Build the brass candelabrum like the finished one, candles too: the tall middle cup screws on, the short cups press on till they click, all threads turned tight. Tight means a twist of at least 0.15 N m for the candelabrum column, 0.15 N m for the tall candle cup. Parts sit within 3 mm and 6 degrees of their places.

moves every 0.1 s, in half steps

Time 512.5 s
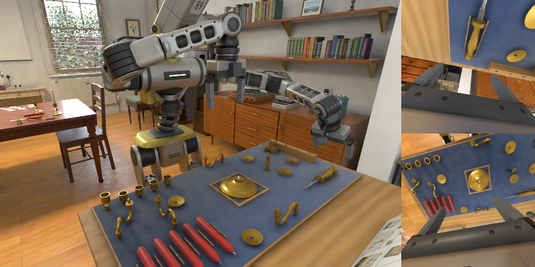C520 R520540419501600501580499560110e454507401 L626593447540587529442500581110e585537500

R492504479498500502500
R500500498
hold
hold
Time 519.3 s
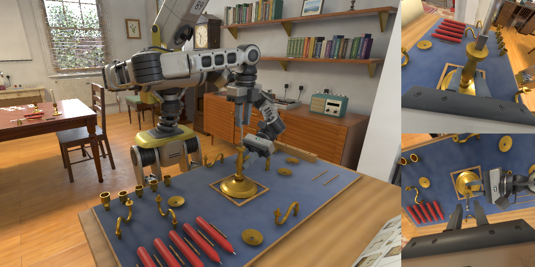C520 R536561430500600500580500560026e468513407 L535597430431550448440501580028e580564530

R498558500
R500556500
R500550500
R500538500
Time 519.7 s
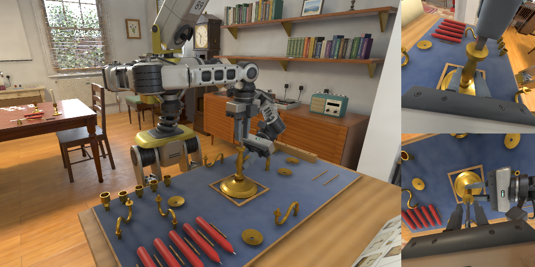C520 R536572430500600500580500560026e468519406 L535597430431550448440501580028e580564530

R500522500
hold
hold
R500498500500500500474
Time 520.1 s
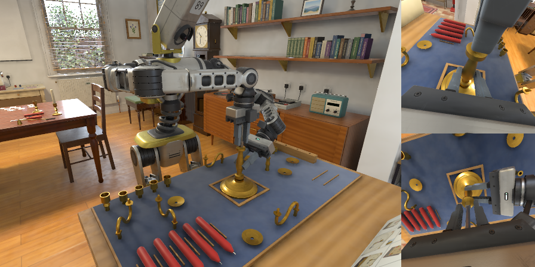C520 R536576430500600500580500560026e468520406 L535597430431550448440501580028e580564530

hold
hold
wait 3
L500500500500498500516
hold
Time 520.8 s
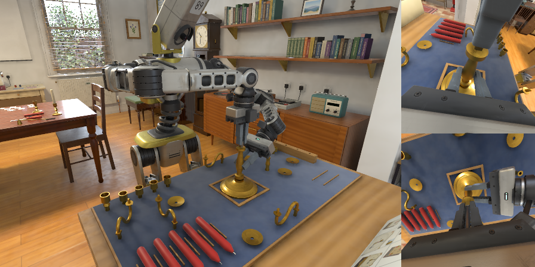C520 R536576430500600500580500560011e468520406 L535597430431550448440501580037e580564530

hold
hold
hold
hold
R500500498500518500500 L519486514
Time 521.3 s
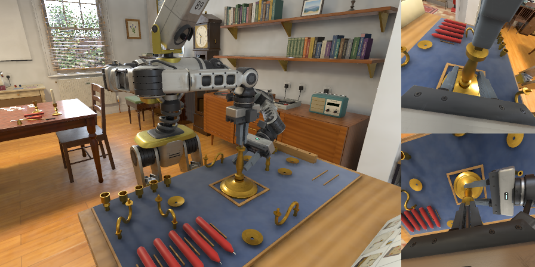C520 R536576430500600500581500559011e468520406 L535597430431550448439500580044e580564530

R500500498500542500500 L539474532500502498500
R500500500500574500500 L548478545505510492500
R500500500500602500500 L544492555509518487513
R500500500500616500500 L553500572517524476500
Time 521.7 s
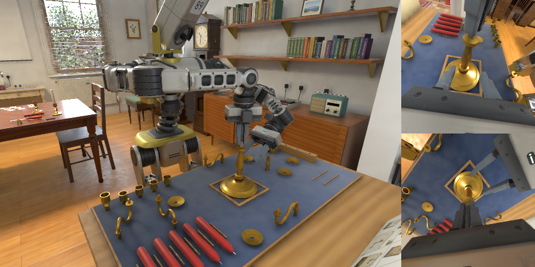C520 R536576430500600500599500514011e468520406 L543593438431556454445501583057e583558536

R500500500500618500500 L565508593522526464513
R500500500500618500500 L570510602523528458500
R500500500500618500500 L569514606521528456500
R502500500500620500500 L567516606519526454500
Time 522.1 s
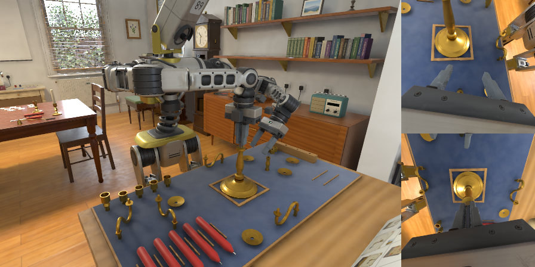C520 R536576430500600501575501434011e468519406 L558595459444579476462501593070e586547544

R502500500500620500500 L567518608517524456513
R502500498500618500500e502484502 L565518607514524459500
R502500498498618500500 L565520605512522461500
R502500498498618500500 L564522603510520461500
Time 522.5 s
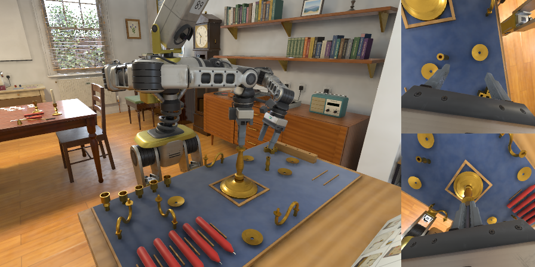C520 R535576430500600501487501401011e468517406 L573600484472596494481501598083e585536557

R502500498498620500500 L562524603508518463500
R502500498500620500500 L556524598506516466500
R502500498498618500500 L551524588503514470500
R502500498498618500500 L539524566502510478500
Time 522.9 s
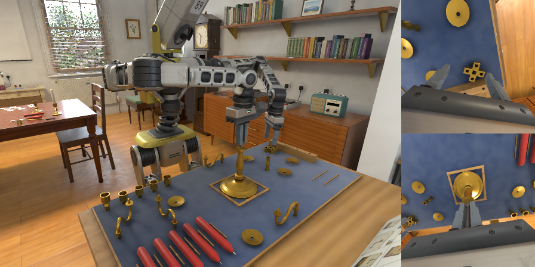C520 R536576430500600501422500437011e468515407 L584604502493600499491501600083e579522569

R502500498500618500500 L527522545502504484500
R502500498500620500500 L514512522
R500500498498620500500
R500500498498618500500
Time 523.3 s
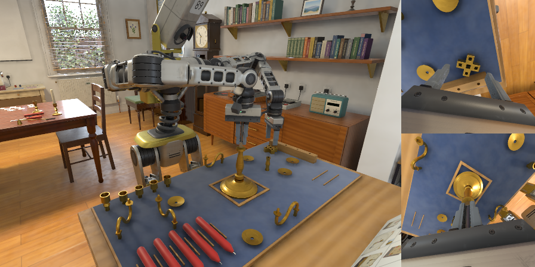C520 R536576430500600500404500529011e468514407 L587607508500600500493500600083e577518571

R500500498500614500500
R500500498500590500500
R500500498500560500510
R500500498500530500500
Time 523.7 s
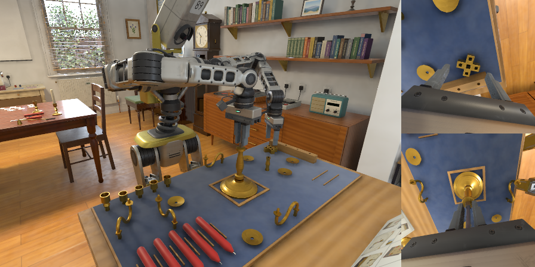C520 R536576430500600500433500574019e468512407 L587607508500600500493500600083e578518571

hold
hold
R500500500500496500500
R500500500500480500500
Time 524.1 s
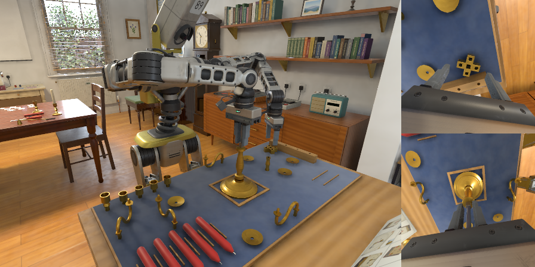C520 R536576430500600500435500576021e468512407 L587607508500600500493500600083e578518571

R500500500500460500500
R500500500500426500500
R500500500500398500500
R500500500500384500500
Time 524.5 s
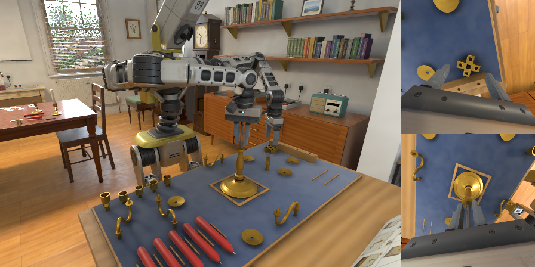C520 R536576430500600500404500527021e468513407 L587607508500600500493500600083e578518571

R500500500500380500500
R500500500500380500500
R500500500500380500500
R500500500500380500500
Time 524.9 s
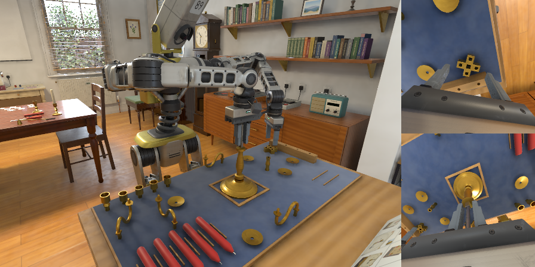C520 R536576430500600501412500452021e468516407 L587607508500600500493500600083e578518571

R500500500500380500500
R500500500500380500500
R500500502500380500500
R500500502500380500500
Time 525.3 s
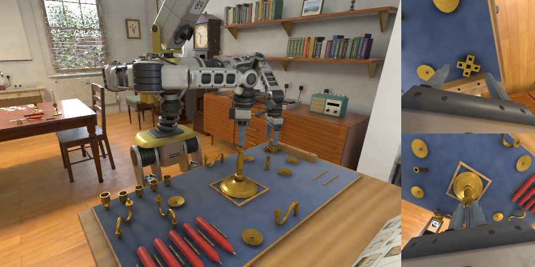C520 R536576430500600500491500400021e468517406 L587607508500600500493500600083e578518571

R500500500500380500500
R500500500500380500500
R500500500500380500500
R500500500500380500500
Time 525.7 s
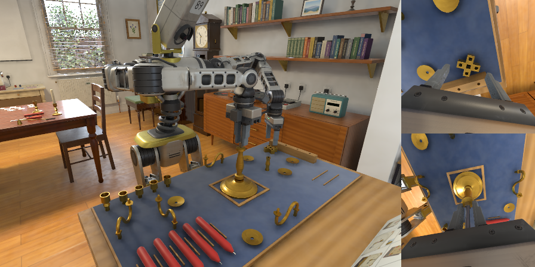C520 R536576430500600500571500430021e468519406 L587607508500600500493500600083e578518571

R500500500500382500500
R500500500500382500500
R500500500502380500500
R500500500502380500500
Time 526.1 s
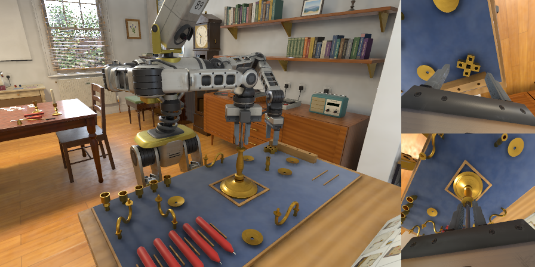C520 R536576430500600500600500509021e468520406 L587607508500600500493500600083e578518571

R500500500500386500500
R500500500498410500500
R500500500500440500479
R500500500500470500500
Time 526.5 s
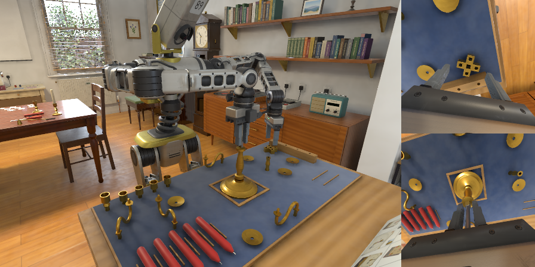C520 R536576430500600500578500562011e468520406 L587607508500600500493500600083e578518571

R500500498500490500500
hold
hold
hold
R500500500500520500500
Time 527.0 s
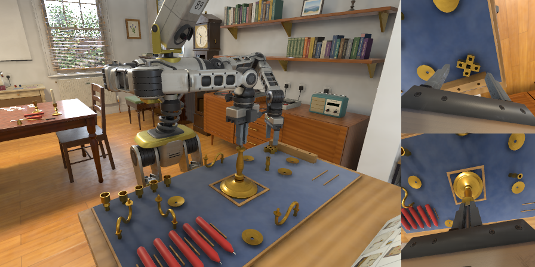C520 R536576430500600500577500564011e468521406 L587607508500600500493500600083e578518571

R500500500500542500500
R500500500500574500500
R500500500500602500500
R500500500500618500500
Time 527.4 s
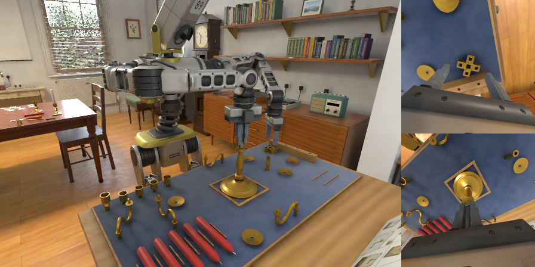C520 R536576430500600500598500518011e468520406 L587607508500600500493500600083e578518571

R500500500500620500500
R500500500500620500500
R500500500500620500500e504488502
R502500500500620500500
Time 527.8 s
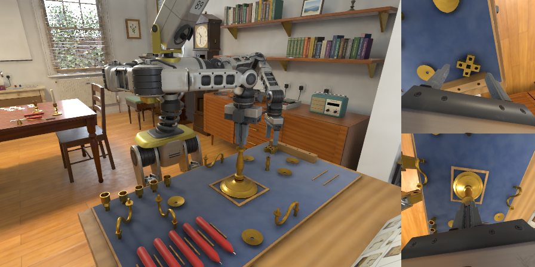C520 R536576430500600500577500436011e468519406 L587607508500600500493500600083e578518571

R502500498498620500500 L500502500
R502500498498620500500
R502500498500620500500
R502500498500620500500
